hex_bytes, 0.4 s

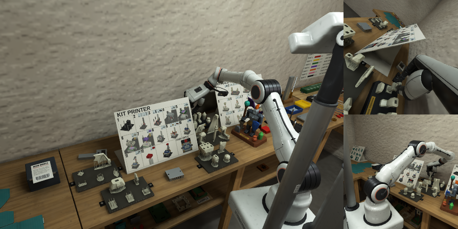R 156 744 1286, -16 98 11, -90 -10 -42, 0, tips 18 52 176, 23 81 178, 10 64 89, -14 61 79, -31 60 72. Base. Camera 853, 3 51 86, 100 -6 0

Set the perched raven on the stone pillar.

7FC7FC7E2800800800F927E97688237F388C824800800800800800800800800800800800800
